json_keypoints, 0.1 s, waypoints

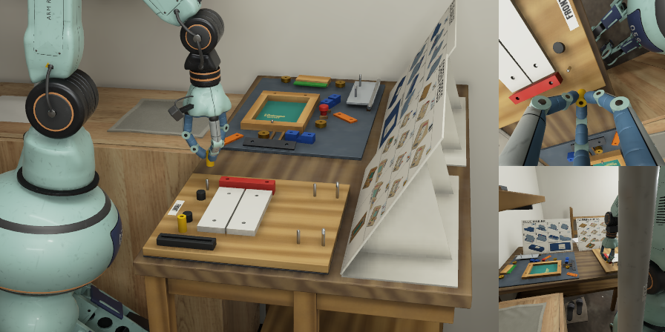R 245 -59 83, 0 1 -100, -25 97 1, 10, tips 0 -14 146, 11 6 146, -11 6 146. Base. Camera 150 -1589 766, 10 90 -42, 99 -13 -3
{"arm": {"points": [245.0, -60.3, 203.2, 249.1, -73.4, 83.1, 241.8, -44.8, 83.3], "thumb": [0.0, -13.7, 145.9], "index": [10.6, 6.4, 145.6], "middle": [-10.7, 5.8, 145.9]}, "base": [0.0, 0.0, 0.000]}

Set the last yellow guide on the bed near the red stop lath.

{"arm": {"points": [235.1, -101.1, 202.2, 237.7, -111.0, 82.2, 232.4, -91.7, 82.2], "thumb": [0.0, -0.8, 139.2], "index": [-2.9, -2.5, 137.0], "middle": [3.1, -4.0, 137.1]}, "base": [-0.2, -0.2, 0.000]}
